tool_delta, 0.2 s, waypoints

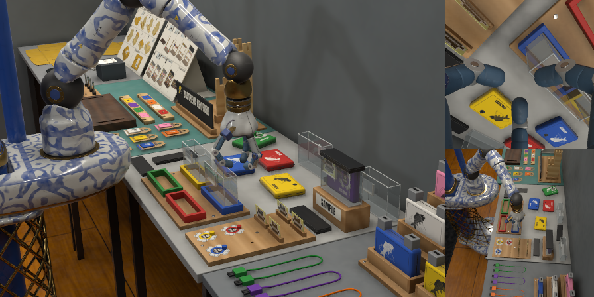R 18 643 1578, -1 100 0, -65 -1 76, 33, tips 0 -25 132, 21 12 132, -21 12 133. Base. Camera 780, -1 35 94, 100 4 0

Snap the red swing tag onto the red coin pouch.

R541460519500500503499t500500500i500500500m500500499 B500500500
